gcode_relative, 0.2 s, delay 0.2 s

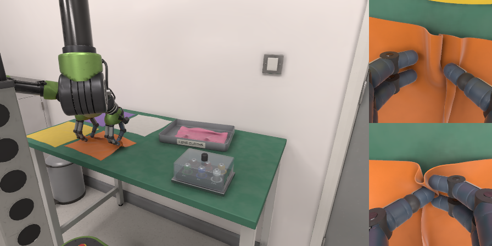R 305 -39 32, 0 0 -100, -100 -5 0, 0, tips 0 -4 142, 12 7 144, -12 7 145. L 283 137 23, -1 0 -100, 100 5 -1, 27, tips 0 23 144, 12 -22 145, -12 -22 145. Base. Camera -320 -807 469, 78 52 -35, 55 -83 0

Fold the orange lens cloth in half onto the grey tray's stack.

T2 G91 G1 X3.9 Y0.6 Z-2.3 A0.0 B0.0 C0.0 S45.8
